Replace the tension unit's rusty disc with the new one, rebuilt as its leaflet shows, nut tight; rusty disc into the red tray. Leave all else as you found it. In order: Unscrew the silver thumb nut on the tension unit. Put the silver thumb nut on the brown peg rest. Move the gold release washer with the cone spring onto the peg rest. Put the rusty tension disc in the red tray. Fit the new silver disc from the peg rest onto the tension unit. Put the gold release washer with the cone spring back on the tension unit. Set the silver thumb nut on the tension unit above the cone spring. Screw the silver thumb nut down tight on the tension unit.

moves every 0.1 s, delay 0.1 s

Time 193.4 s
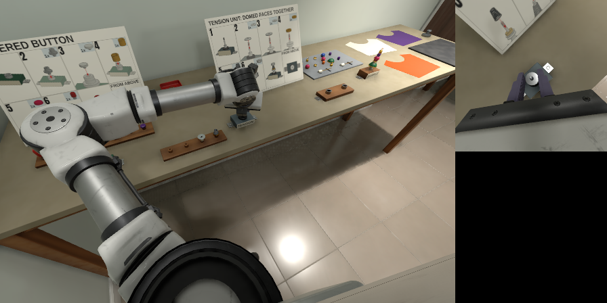C550 R509608391507578563599500488026e427559308

hold
hold
R499500500499500500510
R499500500499500500509
R500500500500500500500
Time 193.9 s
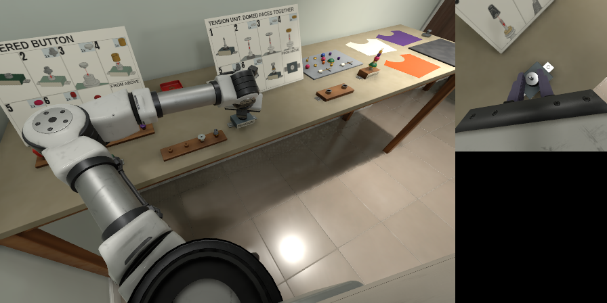C550 R509609391507578562599500488026e427559309

hold
R500499500
R500490500
R500480500
R499474499
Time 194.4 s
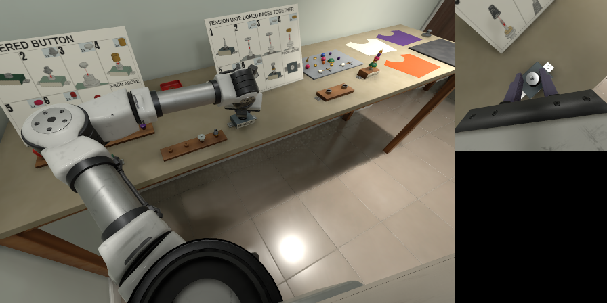C550 R509608391507578562599500488035e427559308

R496475496500499500497
R488484489500496500500
R480497481501494500500e486492481
R471508472501491500500
R465515466501490500500
